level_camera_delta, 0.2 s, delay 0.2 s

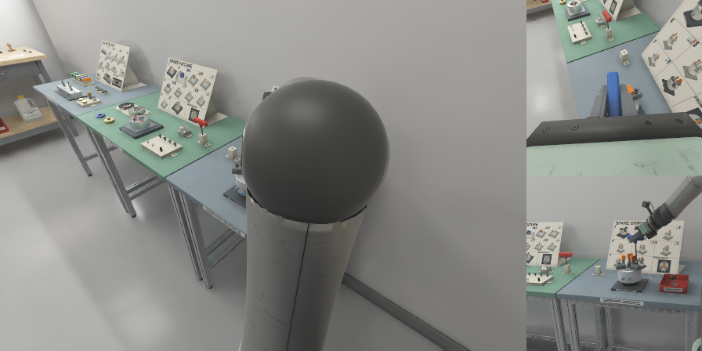R -27 370 637, -41 58 71, 86 0 51, 17. Camera 607, 0 61 79, 100 0 0

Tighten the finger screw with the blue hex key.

R500511499500500500483
